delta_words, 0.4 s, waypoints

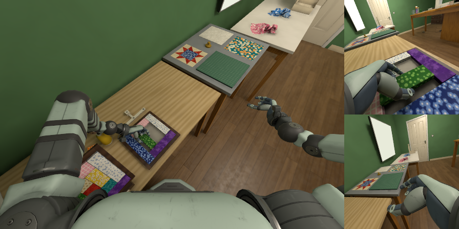R 379 493 376, -57 46 68, 76 0 64, 34, tips 13 7 105, 13 71 106, 5 36 62, -8 34 55. L -156 720 286, 43 82 -37, -66 0 -76, 27, tips 13 -12 105, 12 -65 106, 6 -38 53, -9 -36 47. Base. Head 0 58. Camera 749, 0 85 53, 100 0 0

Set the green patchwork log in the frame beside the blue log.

R right 0 close 1t500501500i500500500m500500500r500500500 L down 10 near 1 tipaway 1 tipleft 1 open 3t500503500i500497500m500501500r500500500 B500500500 E500499
